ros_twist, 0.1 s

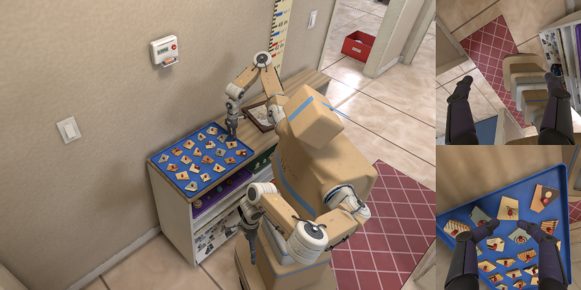R 189 -514 77, 0 0 -100, -2 100 0, 30, tips 0 -24 146, 0 23 146. L 372 165 182, 1 0 -100, 0 -100 0, 126, tips 0 75 146, 0 -74 147. Base. Camera 664 690 1286, -22 -68 -70, -95 30 1

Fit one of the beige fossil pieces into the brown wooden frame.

right_twist: {linear: {x: 0.001, y: 0.018, z: -0.059}, angular: {x: 0.00, y: 0.00, z: 0.00}}
right_gripper: {position: 0.031}
right_thumb: {thumb_x: 0.000, thumb_y: 0.000, thumb_z: 0.000}
right_index: {index_x: 0.000, index_y: 0.000, index_z: 0.000}
left_twist: {linear: {x: 0.000, y: 0.000, z: 0.000}, angular: {x: 0.00, y: 0.00, z: 0.00}}
left_gripper: {position: 0.126}
left_thumb: {thumb_x: 0.000, thumb_y: 0.000, thumb_z: 0.000}
left_index: {index_x: 0.000, index_y: 0.000, index_z: 0.000}
cmd_vel: {linear: {x: 0.000, y: 0.000}, angular: {z: 0.00}}
